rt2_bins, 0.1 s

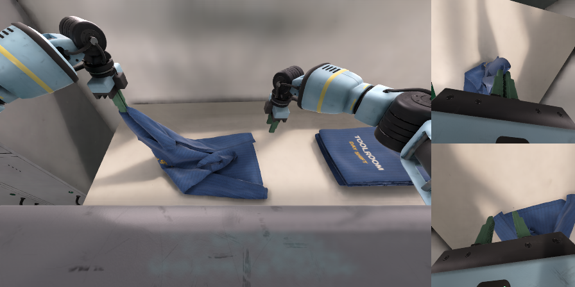R 576 -229 932, 0 0 -100, -100 0 0, 40. L 526 306 1072, -1 0 -100, 100 1 -1, 3. Base. Head 0 52. Camera 92 0 1432, 62 0 -79, 0 -100 0

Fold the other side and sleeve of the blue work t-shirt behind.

0 131 132 119 128 128 128 163 128 128 128 128 128 128 249 128 128 128 128 128
